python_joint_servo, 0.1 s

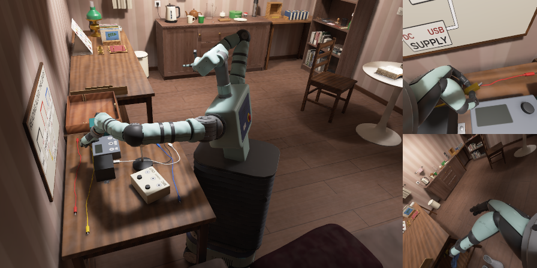R joints 21 146 14 144 121 -105 -102, 401 -361 339, 90 -32 -30, -42 -80 -43, 81, tips 13 -10 103, 18 89 104, 3 90 105. L joints 96 67 -90 83 -131 63 -78, 692 296 110, 32 -43 -85, -54 -81 21, 1, tips 14 -29 90, 16 -47 91, 6 -38 52. Torso joints 169. Base. Camera -210 1273 998, 25 -80 -55, -95 -32 4
right.servo_j([0.372, 2.554, 0.250, 2.519, 2.104, -1.840, -1.774])
right.gripper.move(0.081)
right.move_thumb(0.013, -0.010, 0.103)
right.move_index(0.018, 0.089, 0.104)
right.move_middle(0.003, 0.090, 0.105)
left.servo_j([1.671, 1.178, -1.573, 1.457, -2.282, 1.093, -1.353])
left.gripper.move(0.001)
left.move_thumb(0.014, -0.029, 0.090)
left.move_index(0.016, -0.047, 0.091)
left.move_middle(0.006, -0.038, 0.052)
torso.move(0.169)
base.move(0.000, 0.000, 0.000)

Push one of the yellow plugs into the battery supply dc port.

left.servo_j([1.702, 1.262, -1.556, 1.590, -2.278, 1.207, -1.220])
left.gripper.move(0.000)
left.move_thumb(0.018, -0.049, 0.077)
left.move_index(0.019, -0.029, 0.078)
